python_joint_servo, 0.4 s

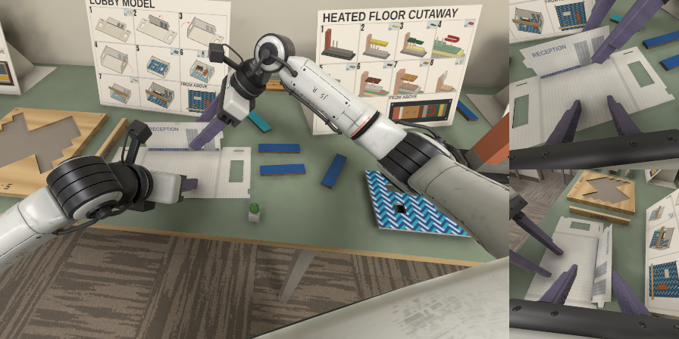R joints 58 20 -45 77 -105 75 -35, 589 -1 70, 18 65 -74, 96 -27 1, 70. L joints 48 35 -62 122 -147 81 46, 493 64 18, 55 -27 -79, -43 -90 0, 56. Torso joints 289. Base. Camera 142 -20 452, 61 -17 -78, -26 -96 0
right.servo_j([1.013, 0.344, -0.794, 1.351, -1.830, 1.315, -0.611])
right.gripper.move(0.070)
left.servo_j([0.831, 0.614, -1.078, 2.123, -2.558, 1.408, 0.799])
left.gripper.move(0.056)
torso.move(0.289)
base.move(0.000, 0.000, 0.000)

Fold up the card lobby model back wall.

right.servo_j([1.014, 0.338, -0.794, 1.331, -1.822, 1.316, -0.632])
right.gripper.move(0.030)
left.servo_j([0.824, 0.609, -1.086, 2.103, -2.557, 1.401, 0.797])
